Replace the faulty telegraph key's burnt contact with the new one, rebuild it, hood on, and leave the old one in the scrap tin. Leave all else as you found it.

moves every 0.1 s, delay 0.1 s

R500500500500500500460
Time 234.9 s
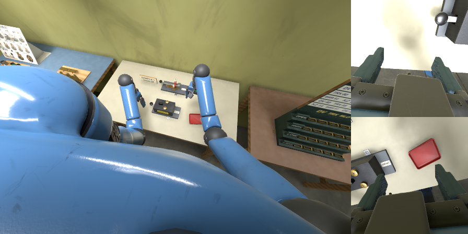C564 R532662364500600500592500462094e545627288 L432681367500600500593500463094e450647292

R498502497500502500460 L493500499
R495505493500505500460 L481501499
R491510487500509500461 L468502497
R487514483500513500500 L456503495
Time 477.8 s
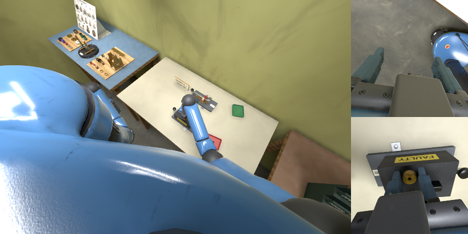C564 R518691341500600500412500548034e543641265 L388685356500600500593500463094e436644294

R500500500500449500500
R500499500500469500500
R500499500500490500500
R500500500
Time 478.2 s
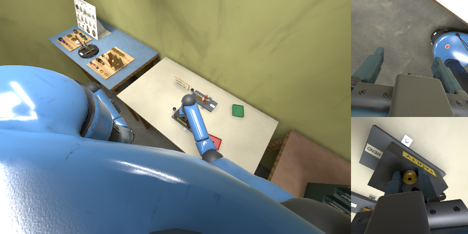C564 R518691341500600500400500491034e543641265 L388685356500600500593500463094e436644294

R500500499500500500467
hold
hold
hold
hold
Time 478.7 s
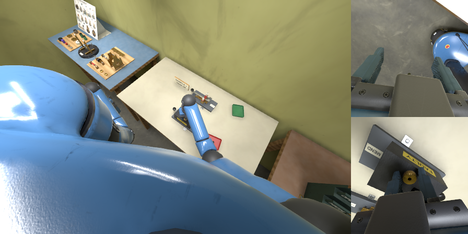C564 R518691340500600500400500490032e543641265 L388685356500600500593500463094e436644294

hold
hold
hold
R500500500500523500500
R500500500500546500500
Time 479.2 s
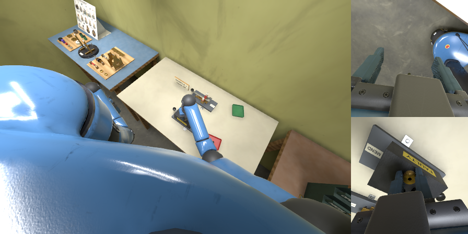C564 R518691340500600500400500496024e543641265 L388685356500600500593500463094e435644294

R500500500500553500500
R500500500500554500500
R500500500500554500500
R500500500500555500500
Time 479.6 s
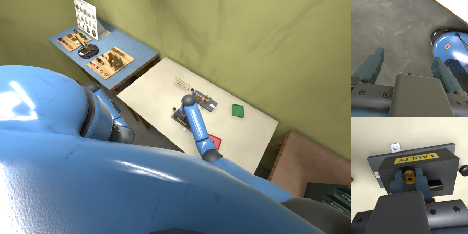C564 R518691341500600500428500570024e543641265 L388685356500600500593500463094e436644294

R500500500500555500500
R500500500500554500500
R500500500500554500500
R500500500500554500500
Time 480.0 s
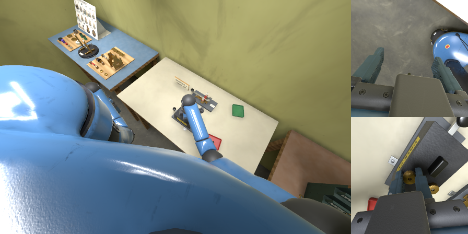C564 R518691341500600500504500600024e543641265 L388685356500600500593500463094e436644294

R500500500500554500500
R500500500500554500500
R500500500500554500500
R500500500500554500500
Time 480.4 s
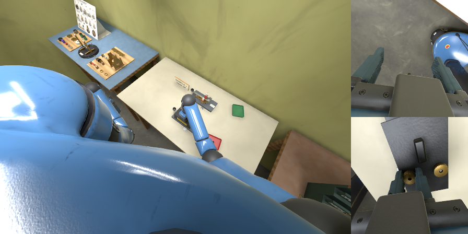C564 R518691341500600500577500564024e543641265 L388685356500600500593500463094e435644294

R500500500500554500500
R500500500500554500500
R500500500500555500500
R500500500500554500500
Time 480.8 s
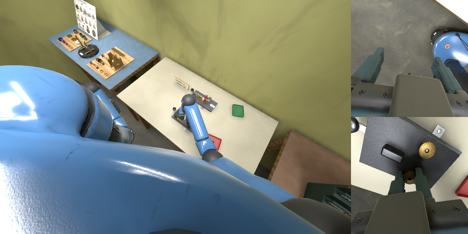C564 R518691341500600500599500486024e543641265 L388685356500600500593500463094e435644294

R500500500500554500500
R500500500500554500500
R500500500500554500500
R500500500500554500500
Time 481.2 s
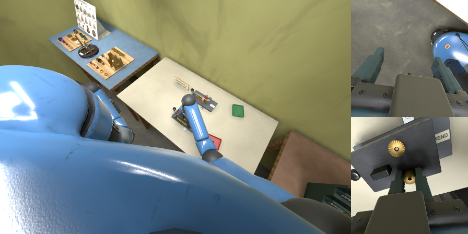C564 R518691341500600500557500418024e543641265 L388685356500600500593500463094e435644294

R500500500500555500500
R500500500500554500500
R500500500500554500500
R500500500500554500500
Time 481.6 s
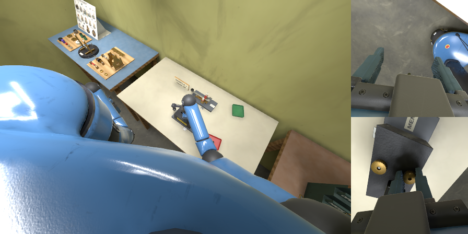C564 R518691341500600500477500403024e543641265 L388685356500600500593500463094e436644294

R500500500500554500500
R500500500500551500510
R500500500500531500509
R500500500500510500500
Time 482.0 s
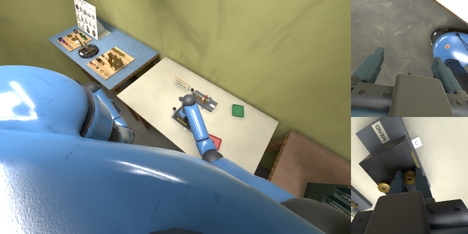C564 R518691341500600500416500446024e543641265 L388685356500600500593500463094e436644294

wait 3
R500500500
hold
hold
R500500500500477500500
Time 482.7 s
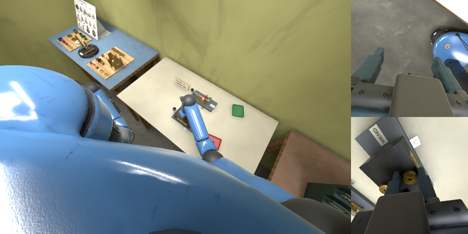C564 R518691341500600500414500449033e543641265 L388685356500600500593500463094e436644294

R500500500500454500500
R500499500500447500500
R500499500500446500500
R500500500500446500500
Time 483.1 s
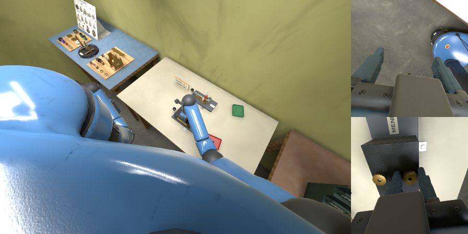C564 R518691341500600500454500411033e543641265 L388685356500600500593500463094e436644294

R500500499500446500500
R500500499500446500500
R500500500500446500500
R500500500500446500500
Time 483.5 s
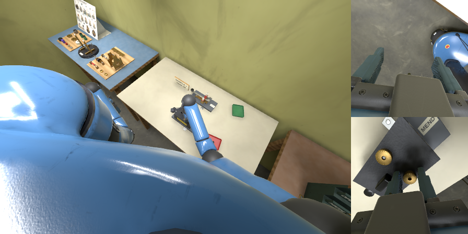C564 R518691340500600500535500406033e543641265 L388685356500600500593500463094e436644294

R500499500500446500500
R500500500500446500500
R500500500500446500500
R500500500500446500500
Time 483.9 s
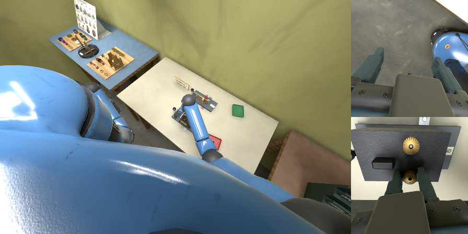C564 R518691341500600500593500463033e543641265 L388685356500600500593500463094e436644294

R500499500500446500500
R500499500500446500500
R500500500500445500500
R500500499500446500500
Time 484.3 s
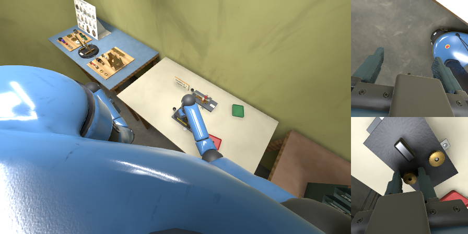C564 R518691341500600500590500544033e543641265 L388685356500600500593500463094e436644294

R500500499500446500500
R500500500500446500500
R500500500500446500500
R501499500501446500500
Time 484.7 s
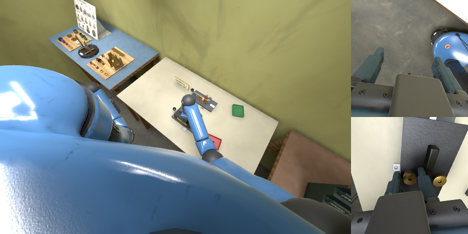C564 R518691341500600500528500596033e543641265 L388685356500600500593500463094e436644294

R501499500501446500500
R500500500500446500500
R500500500500446500500
R500500500500446500500
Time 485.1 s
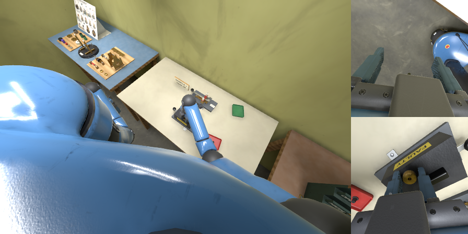C564 R518691341500600500447500585033e543641265 L388685356500600500593500463094e436644294

R500500500500446500500
R500499500500446500500
R500499499500450500500
R500500499500469500500
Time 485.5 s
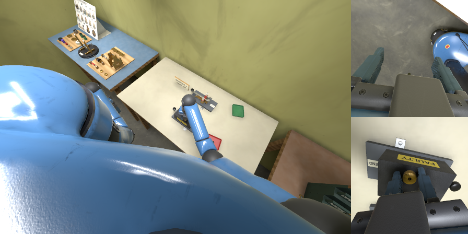C564 R518691341500600500402500518033e543641265 L388685356500600500593500463094e436644294

R500500500500489500500
R500500500
R500500500501500500467
hold
